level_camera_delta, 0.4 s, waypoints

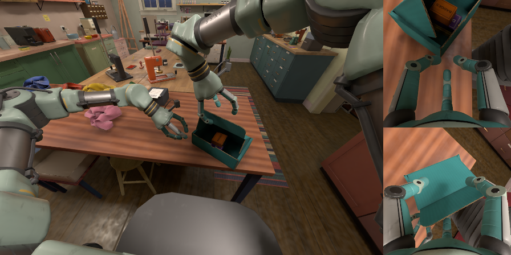R 102 270 372, 50 86 1, 0 1 -100, 80, tips 0 -48 146, 42 24 147, -41 24 147. L -37 395 381, 69 71 -12, 29 -43 -85, 28, tips 0 23 147, 19 -11 147, -19 -11 146. Base. Camera 469, 0 68 73, 100 0 0

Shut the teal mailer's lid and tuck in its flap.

R500500500500500500501t500500500i499500500m500500500 L490485550462439533578t500541500i537479500m464479500 B500500500
